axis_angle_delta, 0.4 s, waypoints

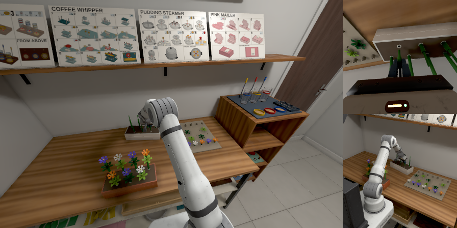R 777 149 137, 49 -10 -87, 20 98 -1, 10. Base. Camera 10 131 765, 81 -18 -56, -21 -98 0

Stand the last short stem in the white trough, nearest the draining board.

position: 0.0 0.2 -0.4; rotation: 0.48 -0.14 0.86 0.5; gripper: 0.0
base: 0.0 0.0 0.0
